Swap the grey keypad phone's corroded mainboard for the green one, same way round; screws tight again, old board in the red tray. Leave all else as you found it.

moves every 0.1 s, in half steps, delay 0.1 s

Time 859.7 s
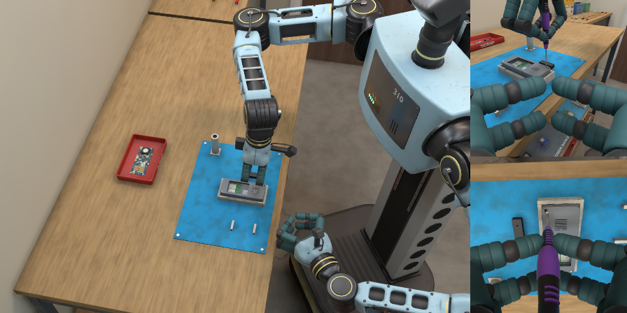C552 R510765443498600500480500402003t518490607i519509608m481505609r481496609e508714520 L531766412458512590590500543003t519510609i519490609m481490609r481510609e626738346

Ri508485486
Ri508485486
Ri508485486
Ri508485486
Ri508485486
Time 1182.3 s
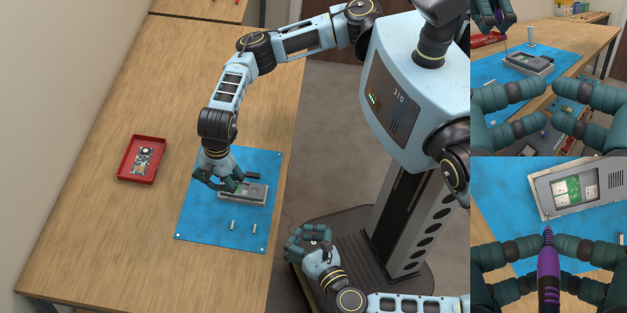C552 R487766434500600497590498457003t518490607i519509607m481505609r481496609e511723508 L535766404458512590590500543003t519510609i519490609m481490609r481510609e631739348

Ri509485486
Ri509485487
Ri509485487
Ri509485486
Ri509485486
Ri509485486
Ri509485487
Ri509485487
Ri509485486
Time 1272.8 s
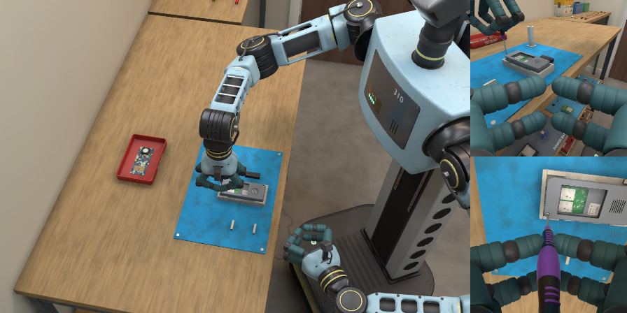C552 R488766433501600497599499487003t518490607i519509607m481505609r481496609e512726507 L535766404458512590590500543003t519510609i519490609m481490609r481510609e631739348

R492502505500548500500i509485486
R492502505500550500500i509485486
R494502505500542500500i509485486
R498502504500528500500i509485486
Ri509485486
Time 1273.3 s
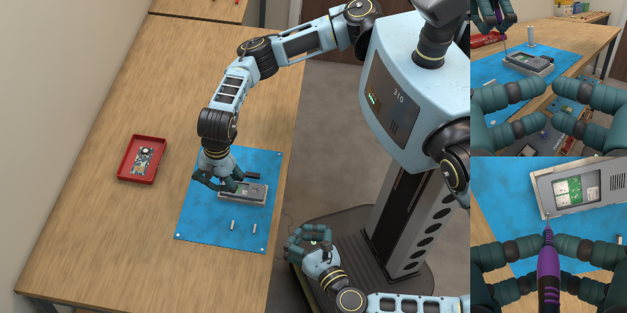C552 R487766434500600497590499456003t518490607i519509607m481505609r481496609e512726506 L535766404458512590590500543003t519510609i519490609m481490609r481510609e631739348

R500502504i509485486
Ri509485486
Ri509485486
R500502504498502500500i509485486
R498502504498514500500i509485486
R496502504500528500500i509485486
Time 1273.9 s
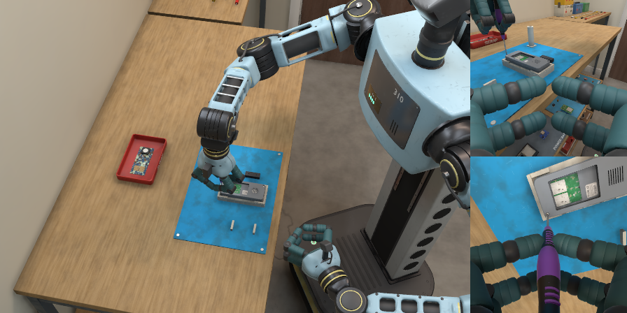C552 R487766434500600497588499453003t518490607i519509607m481505609r481496609e512727507 L535766404458512590590500543003t519510609i519490609m481490609r481510609e632739348

R497502506500540500500i509485486
R495502507500546500500i509485486
R495502509500548500500i509485486
R495502509500548500500i509485486
R497502508500548500500i509485486
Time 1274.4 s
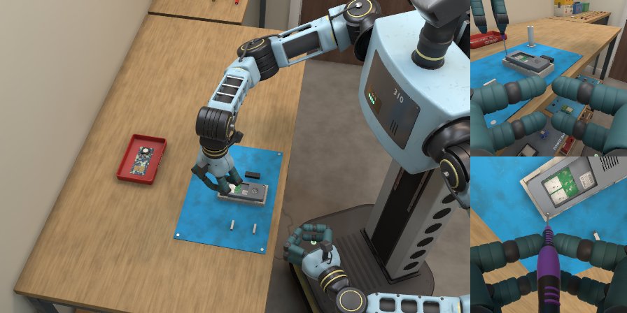C552 R486766435499600497572499431003t518490607i519509607m481505609r481496609e512727507 L534766404458512590590500543003t519510609i519490609m481490609r481510609e631739348

R497502508500548502500i509485486
R497502508500548502500i509485486
R497502510500548500500i509485486
R497502510500548500500i509485486
R497502510500550500500i509485486
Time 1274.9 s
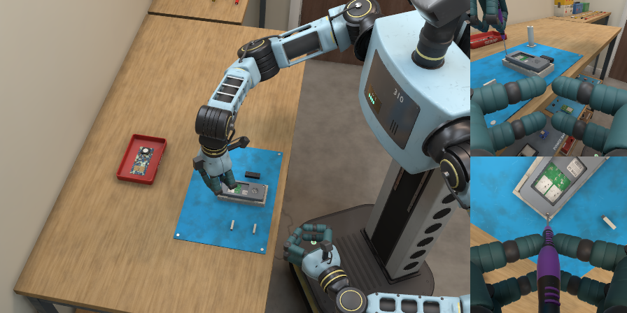C552 R485766436498600498546499411003t518490607i519509607m481505609r481496609e513728507 L535766404458512590590500543003t519510609i519490609m481490609r481510609e631739348

R499502510500550500500i509485486
R499502510498548500500i509485486
R501502508498534500500i509485486
R501502506500520502500i509485486
Ri509485486
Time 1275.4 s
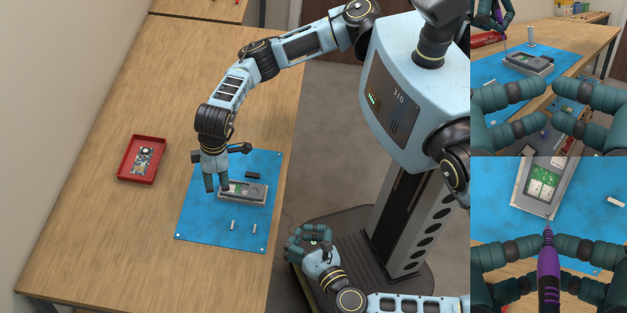C552 R484766437498600498517498401003t518490607i519509607m481505609r481496609e513730508 L535766404458512590590500543003t519510609i519490609m481490609r481510609e631739348

Ri509485486
Ri509485486
Ri509485486
R500500502i509485486
R502492502i509485486
R502488500500494500500i509485486
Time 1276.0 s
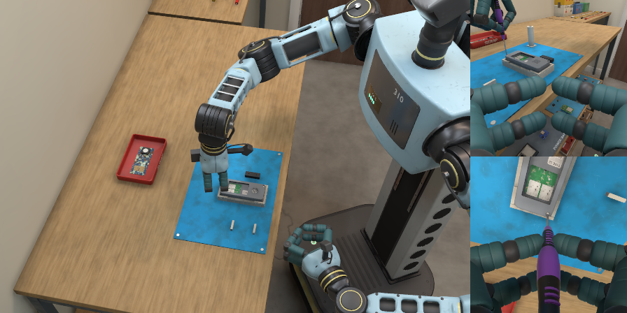C552 R484766437497600499515499401003t518490607i519509607m481505609r481496609e513730507 L534766404458512590590500543003t519510609i519490609m481490609r481510609e631739348

R502488500498482500500i509485486
R504492496498454500500i509485486
R507494489500414500500i509485486e494478499
R511496487500382500500i509485486e490468497
R515496485500362500500i509485486e492470497
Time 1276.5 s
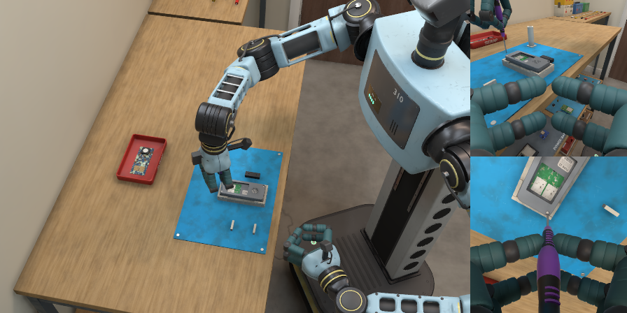C552 R485764436498600498551499414003t518490607i519509607m481505609r481496609e512727507 L534766404458512590590500543003t519510609i519490609m481490609r481510609e632739348

R519496488500354498500i509485486
R521496492500350498500i509485486
R522494496500350500500i509485486
R524496500498350500500i509485486
R524496504498350498500i509485486
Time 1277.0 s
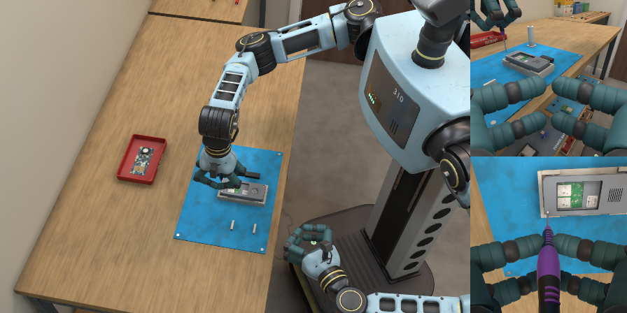C552 R489763433501600497600499499003t518490607i519509607m481505609r481496609e511722507 L534766404458512590590500543003t519510609i519490609m481490609r481510609e632739348

R523496510498350498500i509485486
R520496516500350500500i509485486
R518498519500350500500i509485486
R516498521500350500500i509485486
R510498525500350500500i509485486
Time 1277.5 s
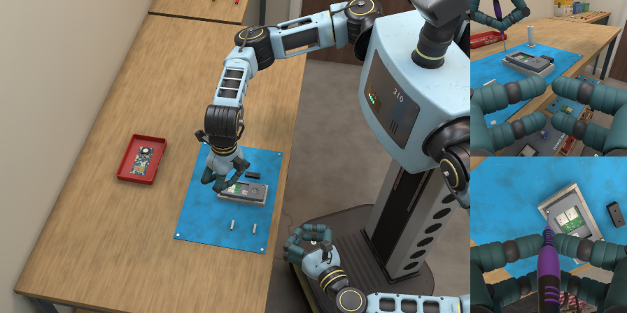C552 R493763436503600500551499586003t518490607i519509607m481505609r481496609e510720510 L534766404458512590590500543003t519510609i519490609m481490609r481510609e632739348

R506498526500350498500i509485486
R500498526500350498500i509485486
R496498524500350498500i509485486
R492500525500350500500i509485486
R488498521498350500500i509485486e497492512
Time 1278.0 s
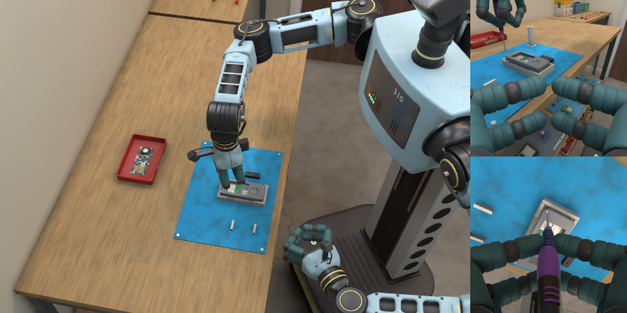C552 R493763440502600503451499587003t518490607i519509607m481505609r481496609e509717513 L534766404458512590590500543003t519510609i519490609m481490609r481510609e632739348

R484498520498350500500i509485486e497492512
R481500516500350500500i509485486e499494508
R479500510500350500500i509485486
R476498504500350500500i509485486
R478498500500350500500i509485486
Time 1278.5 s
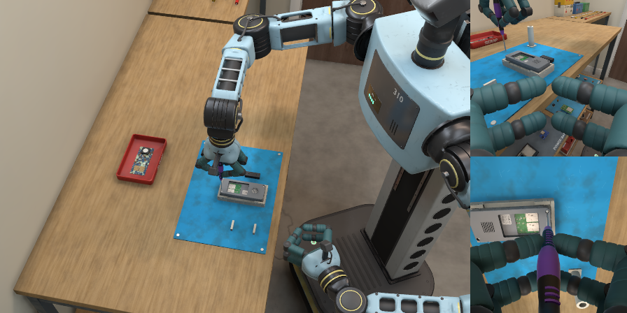C552 R489763443499600503400499502003t518490607i519509607m481505609r481496609e508715515 L534766404458512590590500543003t519510609i519490609m481490609r481510609e632739348

R480498496500350500500i509485486
R481500492500350500500i509485486
R485498489500370500500i509485486
R491498493498414500500i509485486
Ri509485486
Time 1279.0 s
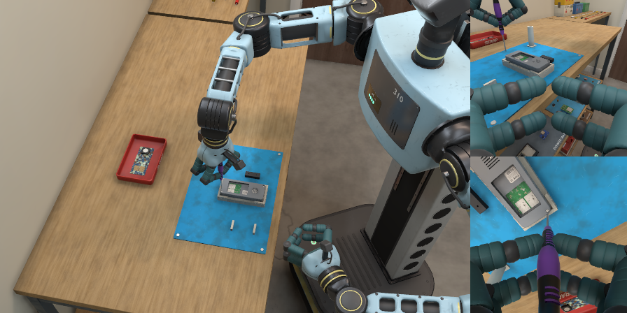C552 R485763441497600501440499420003t518490607i519509607m481505609r481496609e508713514 L534766404458512590590500543003t519510609i519490609m481490609r481510609e632739348

Ri509485486
Ri509485486
Ri509485486
R500500502500500500500i509485486
R502504502i509485486
R502508502i509485486
R502508502i509485486
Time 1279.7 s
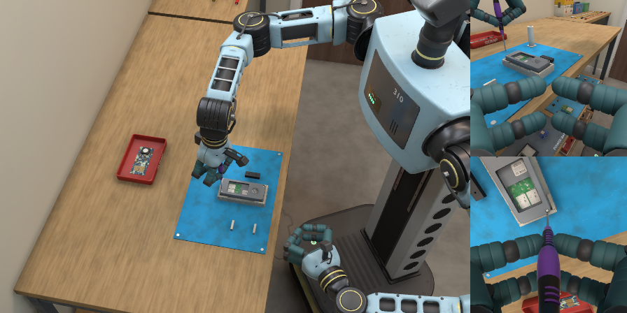C552 R485763441497600500445499417003t518490607i519509607m481505609r481496609e508713514 L534766404458512590590500543003t519510609i519490609m481490609r481510609e632739348

R502508502i509485486
R502508502i509485486
Ri509485486
R502506502i509485486
Ri509485486
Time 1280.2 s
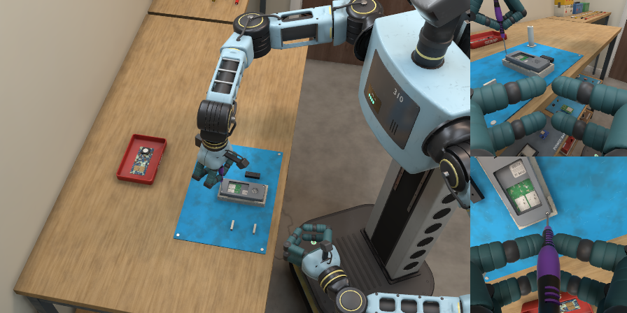C552 R485765441497600500445499417003t518490607i519509607m481505609r481496609e508714514 L534766404458512590590500543003t519510609i519490609m481490609r481510609e632739348

R500504502i509485486
Ri509485486
Ri509485486
Ri509485486
Ri509485486
Ri509485486
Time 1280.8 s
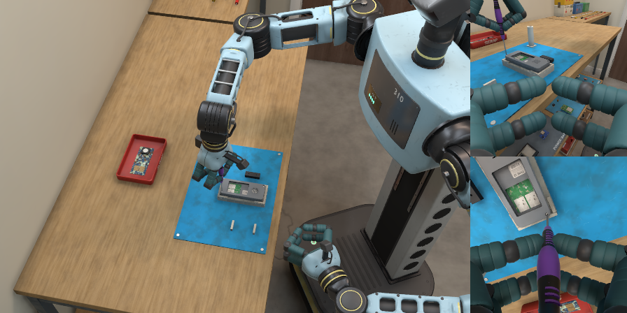C552 R485766441497600500445499417003t518490607i519509607m481505609r481496609e508714514 L535766404458512590590500543003t519510609i519490609m481490609r481510609e632739348

R502500504i509485486
R502496504i509485486
Ri509485486
Ri509485486
R500498502i509485486
R500502502i509485486
R500504502i509485486
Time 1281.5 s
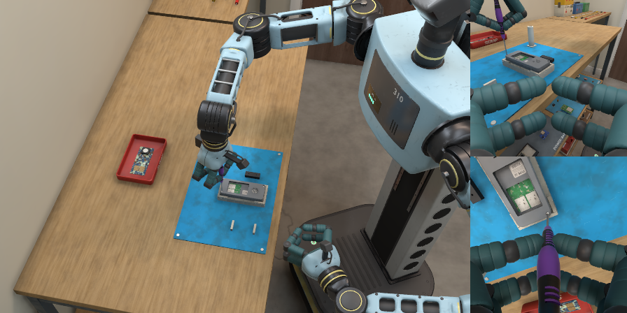C552 R485765441497600500445499417003t518490607i519509607m481505609r481496609e508714514 L534766404458512590590500543003t519510609i519490609m481490609r481510609e632739348

Ri509485486
Ri509485486
Ri509485486
Ri509485486
Ri509485486
Ri509485486
R502498502i509485486
R502496502i509485486
Ri509485486
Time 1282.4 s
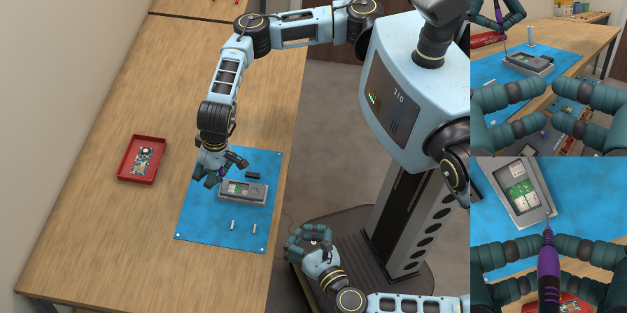C552 R485766441497600500445499417003t518490607i519509607m481505609r481496609e508714514 L534766404458512590590500543003t519510609i519490609m481490609r481510609e632739348

Ri509485486
R502500504i509485486
R502502504i509485486
R500504504i509485486
R500502502i509485486
Ri509485486
